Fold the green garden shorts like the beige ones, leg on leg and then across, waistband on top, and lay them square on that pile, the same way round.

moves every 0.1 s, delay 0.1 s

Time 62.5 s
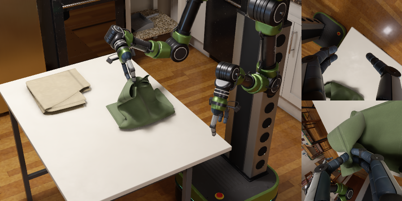C534 R479779703532578446478562576003t500486643i512506645m488505645e530781779 L567800646505600508451510414070t500544646i512457646m488457647e628785709

R490519519496500497500
R489519519496500498500
R490519519497500498500
R490519519497500498500
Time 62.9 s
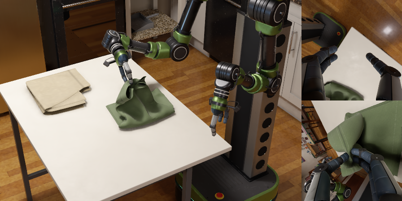C534 R476786709535574442481566572002t500486643i512506645m488505645e531782782 L567800646505600508451510414070t500544646i512457646m488457647e628785709

R490518519497500498500
R490518518497500499500
R490518518497500499500
R491518518498500499500
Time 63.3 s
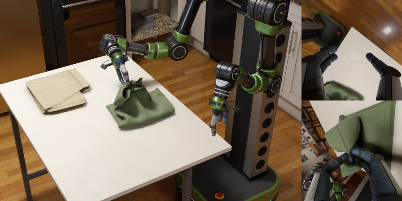C534 R472792715536571439482569570002t500486643i512506645m488505645e531782784 L567800646505600508451510414070t500544646i512457646m488457647e628785709

R491518518498500499500
R491517517498500499500
R491517516498500499500
R491516516498500498500
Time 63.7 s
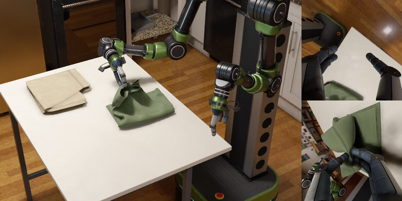C534 R469799721537568437483572568002t500486643i512506645m488505645e530782785 L567800646505600508451509414070t500544646i512457646m488457647e628785709

R492516515498500499500
R492515514498500499500
R494515513
R494514512
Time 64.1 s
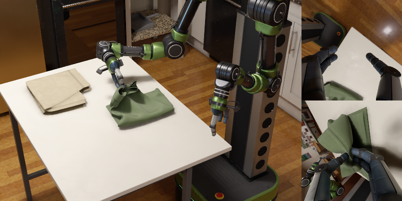C534 R466804726538566436484574566002t500486643i512506645m488505645e527781786 L567800646505600508451509414070t500544646i512457646m488457647e628785709

R495514510
R496513509
R496512508
R497511507
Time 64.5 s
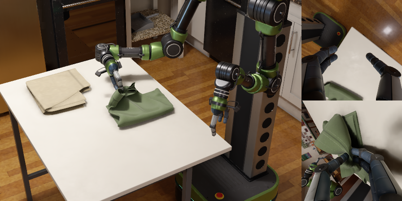C534 R464809729539566435484574566002t500486643i512506645m488505645e526781787 L567800646505600508451509414070t500544646i512457646m488457647e628785709

R498507505
hold
hold
hold
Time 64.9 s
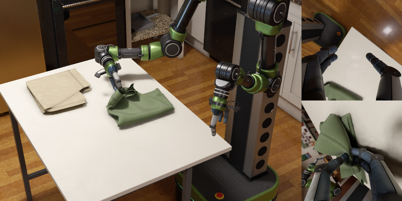C534 R463811731539566435484574566002t500486643i512506645m488505645e524780788 L567800646505600508451509414070t500544646i512457646m488457647e628785709

hold
hold
hold
R501499499
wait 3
R500499502t500523488i500483491m500481490
R499499503t500513494i500494496m500492495
R499498504t500492501i500515501m500515501
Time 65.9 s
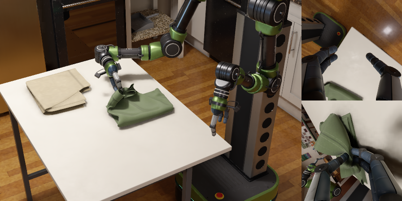C534 R463811731539566435484574566002t500486643i512506645m488505645e524780788 L567800646505600508451509414070t500544646i512457646m488457647e628785709

R499497503t500477503i500529502m500524502
R499496503t500473503i500529502m500531501
R499496503i500521501m500524500
R499496504t500493500i500509500m500512500
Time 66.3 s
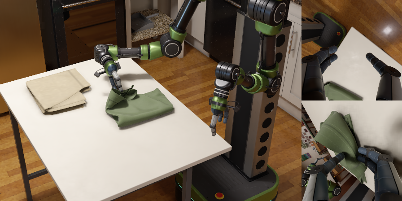C534 R462811732538566435484574566042t500468646i512529647m488526647e524780788 L567800647505600508451509414070t500544646i512457646m488457647e628785709

R499495504m500504500
R499495504
R499494504
R498495504m500499500
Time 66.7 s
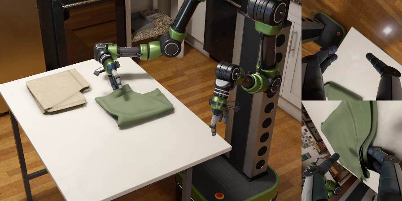C534 R462810733539566435484574566060t500461646i512538647m488538647e524780788 L567800647505600508451509414070t500544646i512457646m488457647e628785709

R498495505
R498495506
R497494506
R497494506
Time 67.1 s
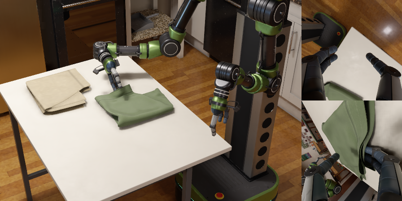C534 R461808734538566435484574566060t500461646i512538647m488538647e523779789 L567800647505600508451509414070t500544646i512457646m488457647e628785709

R497494506
R498495506
R498496505
hold
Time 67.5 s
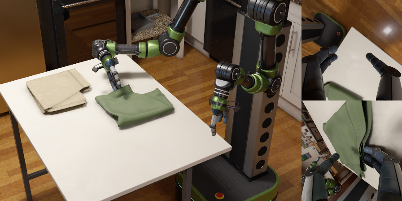C534 R460807736538566435484574566060t500461646i512538647m488538647e522779789 L567800647505600508451509414070t500544646i512457646m488457647e628785709

R500498502
R501499501
hold
hold
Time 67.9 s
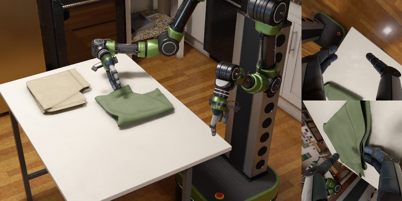C534 R459806737539566435484574566060t500461646i512538647m488538647e521779789 L567800647505600508451509414070t500544646i512457646m488457647e628785709

R499497503502501501500t500504500i500496500m500496500 L494499503t500496500i500504500m500504500
R496494507504502501500t500506499i500495499m500495499 L488499506t500495500i500505500m500505500
R493491510506503502500t500503500i500497500m500497500 L480498510t500495500i500505500m500505500
R492490510508504502500t500507499i500495499m500494499 L477498512t500495500i500505500m500505500
R492489506509504503500t500499500i500500501m500500501 L473498514t500495500i500504500m500505500
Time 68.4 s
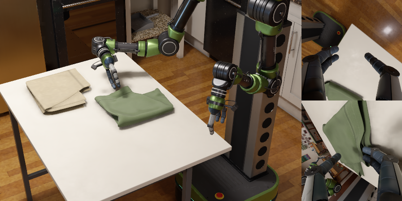C534 R458805738537568437485572568052t500465645i512534647m488534647e521779790 L565799648505600508451510414063t500541646i512461646m488461647e627785707

R493489502510505503500t500499500i500501500m500501500 L471498515t500493499i500506499m500506499
R493489496511505504500 L468498516t500498500i500502500m500502500
R493489490512505504500 L466498517t500493499i500506500m500506500
R491489485512505504500 L464499519t500501500i500499500m500499500
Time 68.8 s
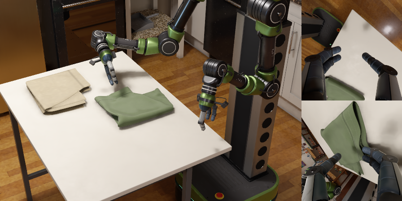C534 R455802740531576443486563577051t500465645i512534647m488534647e521779789 L555799653505600508451509414051t500534645i512467646m488467646e624786701

R489489481512505504500 L463499520i500499500
R488490478513506504500 L462499521
R487491476513506504500 L461499521500500501500m500499500
R488493475514506505500 L460499522
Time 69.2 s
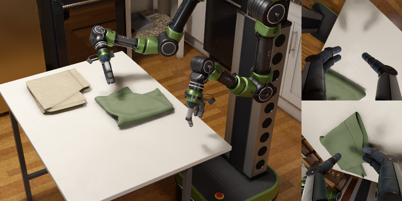C534 R452799736526584452488552584052t500465645i512534647m488534647e520778786 L544799658505600508451509414051t500534645i512467646m488467646e617787697

R490495475514506505500 L460499523
R492496476514506505500 L460499523
R493497476514507505500 L460500523
R494499476514507505500 L461500523
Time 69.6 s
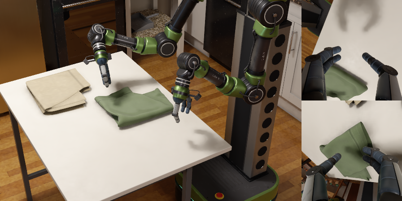C534 R448798728519591464492538592052t500465645i512534647m488534647e517776781 L531799665505600508451509414052t500535645i512467646m488466646e607786694

R495499476513506505500 L461500523
R495500476513506505500 L462500523
R496500476513506504500 L462501523
R497501476513506504500 L464501522
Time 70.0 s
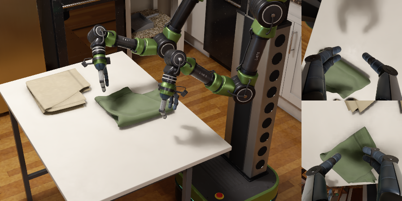C534 R445797720511597480498521598052t500465645i512534647m488534647e516775776 L516799673505600508451509414052t500535645i512467646m488466646e596785693

R498501476512505504500 L465502521
R500502477512505504500 L467502520
R500503478511505504500 L469502520
R500503480510505504500 L472501518
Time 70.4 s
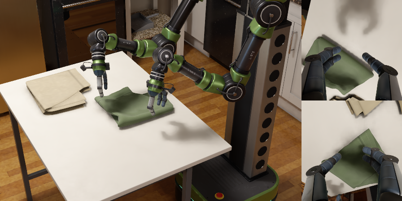C534 R444798713507599492503508600052t500465645i512534647m488534647e514772769 L505800680505600508451509414052t500535645i512466646m488466646e586783694

R501504481509504503500 L474501517500500501500
R501504483508503503500 L477501515
R502504485507503503500 L481501513
R502502490 L487500509
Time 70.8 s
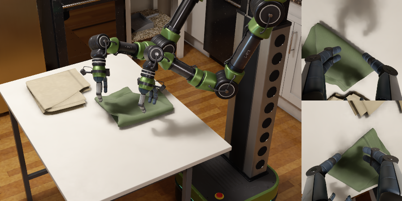C534 R443800707503600503508497600052t500465645i512534647m488534647e514770764 L496800685505600508451509414052t500535645i512466646m488466646e579780696

hold
hold
hold
hold
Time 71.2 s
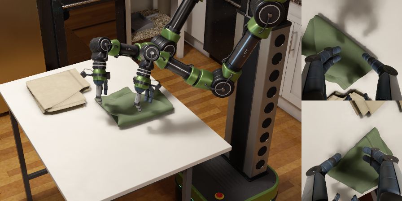C534 R443801704501600508510492599052t500465645i512534647m488534647e514770762 L491801688504600508451509414052t500535645i512466646m488466646e576779697

L501500500
B499495506
B497487516
B494477528
R500499503500500500500 B492468538
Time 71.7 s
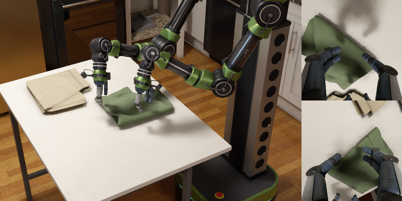C534 R444801702501600508508492599052t500465645i512534647m488534647e513770762 L492801688504600508452509413052t500535645i512466646m488466646e577779698

B491459548
B490452558
B489446566
B488441572
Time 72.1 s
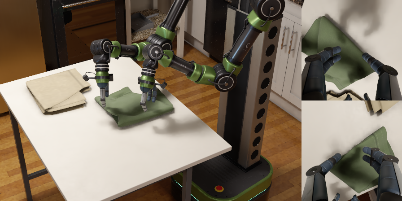C534 R447800697499600508495492600052t500465645i512534647m488534647e508770765 L497801689503600508464509407052t500535645i512466646m488466646e579779711

B487436576
B487434580
B487432582
B488433581
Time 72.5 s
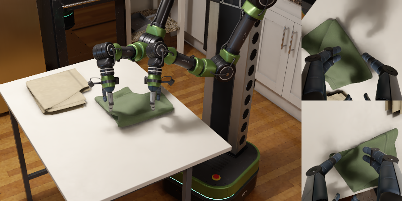C534 R453801690498600508476492597052t500465645i512534647m488534647e498770769 L503801692501600509483509402052t500535645i512466646m488466646e580779732

B488434579
B488438575
B488442570
B489448563
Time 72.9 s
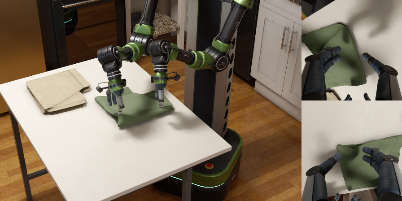C534 R462801682496600507452492587052t500465645i512534647m488534647e487770770 L509801697499600509509509401052t500535645i512466646m488466646e575779753

B491455556
B492463546
B493471535
B495480524
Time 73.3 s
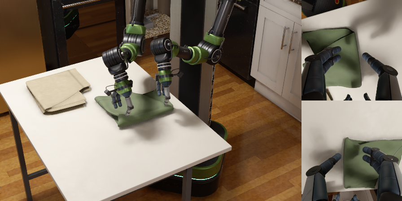C534 R469801679495600506438492578052t500465645i512534647m488534647e479770769 L513801701498600508525509404052t500535645i512466646m488466646e569779767

B497490513
hold
hold
hold
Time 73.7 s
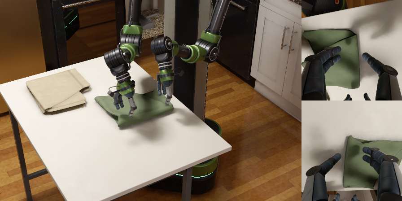C534 R471801678495600506434492575052t500465645i512534647m488534647e477770769 L514801702497600508530509405052t500535645i512466646m488466646e567779771

hold
hold
R501502503 L498502501
R503504503500499500500t500505499i500496499m500496499 L498505500t500495500i500504500m500504500
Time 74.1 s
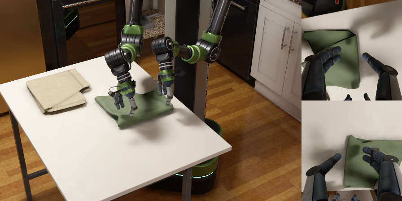C534 R471801678495600506434492575052t500465645i512534647m488534647e477770769 L515801702497600508529509405052t500535645i512466646m488466646e567779771

R505508504t500502500i500497500m500497500 L497508499499501500500t500497500i500502500m500503500
R505510505499498499500t500506499i500495499m500495499 L496510498t500494499i500505499m500505499
R505512506t500500501i500499501m500499501 L496512498t500500501i500500501m500501500
R504512505499498499500 L496513498499501500500t500501501i500500501
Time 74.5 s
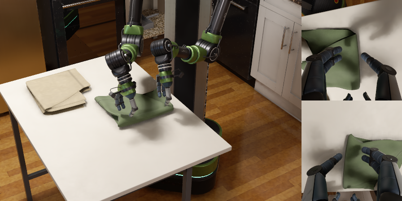C534 R472803679495600506434492574045t500469645i512531646m488531646e477771770 L514803702497600508529508405045t500531645i512469646m488469646e567779771

R504513504 L497513499
R503514503499498500500 L498514500499501499500t500501500
R502515503 L499514500498501499500
R501514502499498499500 L500514500
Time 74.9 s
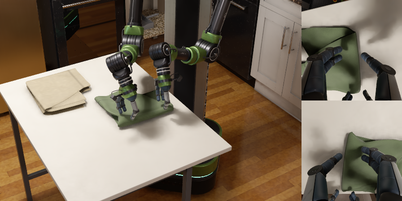C534 R473807680496600505432493573046t500468646i512531647m488531647e478772773 L512807701498600507528508404046t500532646i512469647m488469646e567779771

R501514501 L501514500
R501513501 L501513501
R501512501500500500500 L501512501
R501509501 L501509501
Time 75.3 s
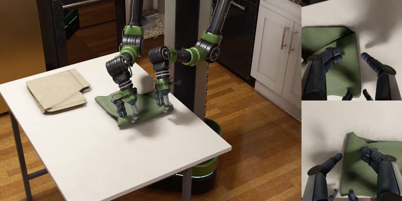C534 R473812680496600504431494572046t500468646i512531647m488531647e478773774 L512812701499600506527506404046t500532646i512469647m488469646e568780772

R501506501 L501506501
hold
hold
hold
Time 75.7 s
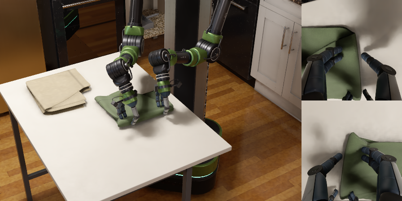C534 R473815680496600504431494572046t500468646i512531647m488531647e478773775 L512815701499600506527506404046t500532646i512469647m488469646e568780773

Ri500500499
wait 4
L501499500
hold
hold
Ri500500501
R500502501 L500502501
R500505501 L500505501
R500508501 L500508502
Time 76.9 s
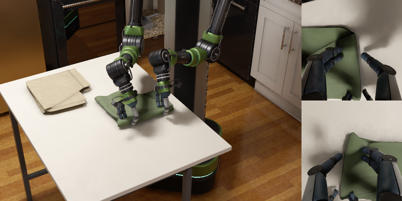C534 R473815680496600504431494572046t500468646i512531647m488531647e478773775 L512815701499600506527506404046t500532646i512469647m488469646e568780773

R500508501 L501508502
L501507501
R500501501 L501503501
Rm500501500 Li500499500m500499501
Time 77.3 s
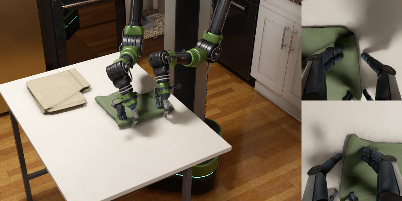C534 R473817680496600504431494572046t500468646i512531647m488531647e478774775 L512817701499600506527506404046t500532646i512470647m488470646e569780773

R500502501
Lm500498501
Rm500501500
R500502501 L501502501i500499500
hold
Lm500498501
R500503501i500500499 Lm500497501
Rm500502500
R501502501 Li500499501
hold
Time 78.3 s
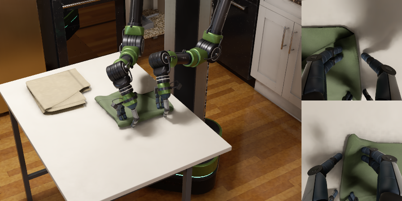C534 R473817680496600504431494572046t500468646i512531646m488531646e478773775 L512817701498600506527506404046t500532646i512469646m488470647e569780773

Ri500500501
hold
Lm500497501
Li500498501
Rm500501501 Lm500496501
Ri500500501
hold
Li500499500
Rm500501501 Lm500497500
hold
R499502502t500505500i500494500m500496501 Lt500495500i500505500m500504500
Rm500495500 L500502503
R498502503t500506500m500495500 L500502504t500495500i500505500m500504500
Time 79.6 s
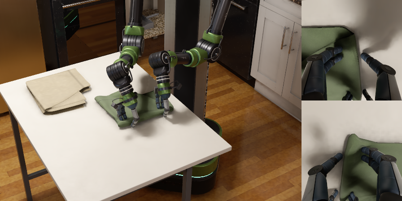C534 R473817680496600504431494572042t500470646i512530647m488530647e478773775 L512817701498600506527506404043t500530646i512470647m488470646e569780773

R498502503t500506500i500494500m500494500 L500502504t500495500i500505500m500505500
R498502504t500506500i500494500 L500502504t500495500i500505500m500504500
R498502504t500506500i500494500m500495500 L500502504t500495500i500505500m500504500
R498502504t500506500i500494500m500495500 L500502504t500494500i500505500m500504500
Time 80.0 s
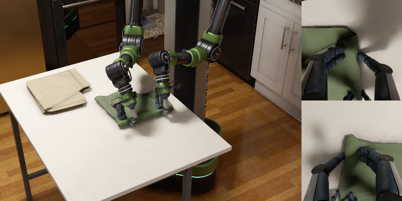C534 R472817681496600505431494572031t500476646i512525647m488525647e478774775 L512817702498600506527506404033t500524646i512475646m488475646e569780774

R498502503t500506500i500494500m500495500 L500502505i500505500m500504500
R498502503t500507500i500494500m500495500 L500502505t500494499i500505500
R497502504t500502499i500494499m500494500 L500502505t500494499i500505500m500504500
R497503504i500493499 L500503505t500496499i500505500
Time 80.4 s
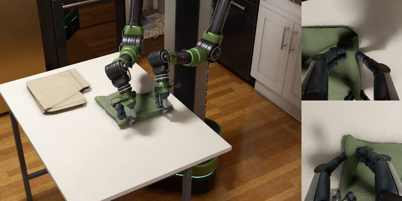C534 R472817682496600504431494572024t500480647i512521647m488522647e477774776 L512817703498600506527506404026t500520646i512478647m488478646e569781774

R497502504m500494500 L500503505t500499500i500505500m500504501
R497502503i500494500m500494500 L500503505i500505500m500504501
Ri500494500m500494500 Li500505500m500504500
R499503502t500502500i500494500m500493500 Li500505500m500505500
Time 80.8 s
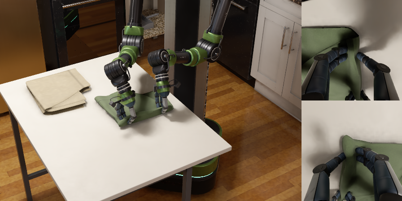C534 R471817683496600504431494572022t500478646i512517647m488518647e477775777 L511817704498600505527506404023t500521646i512482647m488481647e569781775

Ri500493499m500493499 Li500506500m500505500
Ri500493499m500492499 L501503502t500498499i500506500m500505500
Rt500502499i500493499m500498499 Li500507499m500506499
R500502500 Li500507499m500506499
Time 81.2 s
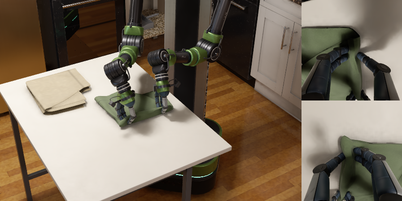C534 R471817683496600504431494572018t500478646i512512647m488514647e477775777 L511817705498600505527506404020t500522646i512485648m488485647e569781775

Ri500494499 L502503501t500498500i500507499m500506500
Rt500503499i500498499m500498499 L502502501t500499500i500502499m500505500
R500503501t500513495i500490495m500490496 Lm500506500
Rt500524490i500482492m500482493 L502503501m500507499
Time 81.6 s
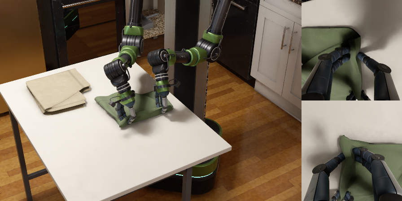C534 R471817683496600504431494572017t500478646i512510647m488514647e477775777 L511817705498600505527506404018t500523646i512488647m488488647e569781775

R500502501t500529485i500478488m500477489 Lm500507499
Rt500524488i500480490m500481491 Lt500492497i500505498m500506497
Lt500481492i500513494m500514493
Lt500471487i500521491m500521489
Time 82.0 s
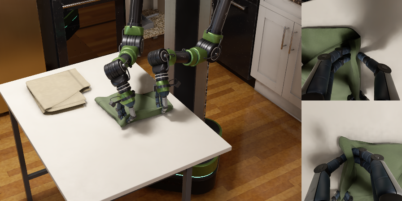C534 R471817683496600504431494572005t500485643i512507645m488508644e477775777 L511817705498600505527506404016t500523646i512488646m488491647e569781775

Lt500473487i500520491m500521489
Li500518491
Lt500478489
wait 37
R499496502499500500500 L501498502499500499500
R499490504498500499500 L500493504498500499500
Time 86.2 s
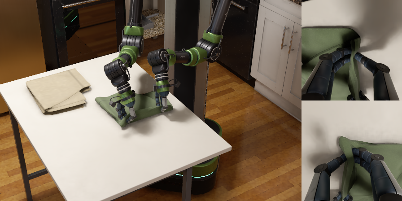C534 R471817683496600504431494572004t500485643i512507645m488508644e477775777 L511817704498600505527506404005t500515643i512493645m488494645e569781775

R498485505497500498500 L498487505497500498500
R497481506496500498500 L498482506496500498500
R496477507495500498500 L497478508496500497500
R496475508495500498500 L497476508495500497500
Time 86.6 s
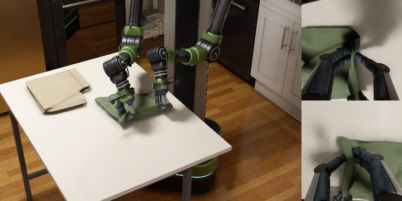C534 R471814684498600502431497572004t500485643i512506645m488507644e477776779 L510814705500600503527503404004t500515643i512493644m488494645e568781775

R495474509495500497500 L497474509495500497500
R494473509495501497500 L496473509495500497500
R493472509495501496500 L495472509494500497500
R492470509495501495500 L493471509494501496500
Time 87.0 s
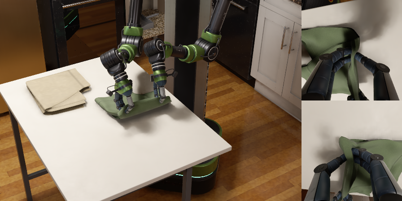C534 R469806687501600496431503572004t500485643i512506645m488507644e476777782 L509806708503600497527497404004t500515643i512493644m488494645e566780776

R491469510495501494500 L492471509493501496500
R489469510495501494500 L491470509493502496500
R488469510495501494500 L491470508493501496500
R488470510495501494500 L490470508493502496500
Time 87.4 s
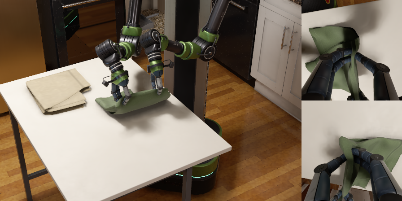C534 R467796689507599490432512572004t500485643i512506645m488507644e474778783 L506797710507599490526488404004t500515643i512494644m488494645e563779777

R487470510496501494500 L490471507494502497500
R487471510496501494500 L490472507494502497500
R487471509496502495500 L490472506494502497500
R487472508496502495500 L489473505494503497500
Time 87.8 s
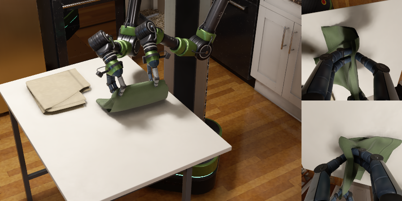C534 R462787692513598485434520572004t500485643i512505645m488507644e471777784 L503787712511598483523481405004t500515643i512494644m488494645e558778777

R486473508496503495500 L489474504494503497500
R486475508497503495500 L489476503495504498500
R485476507497504495500 L489477501495504498500
R485477507497504496500 L489478500495505498500
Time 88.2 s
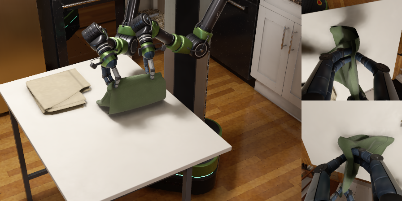C534 R458780694518597481437526573004t500485643i512505645m488507644e468777784 L499780713513596477520474405004t500515643i512494644m488494645e553775777

R486479506497504496500 L489479500495505498500
R486480506498504497500 L489481500496505498500
R487482505498503497500 L490483499496504499500
R487483505498503497500 L491485499497504499500
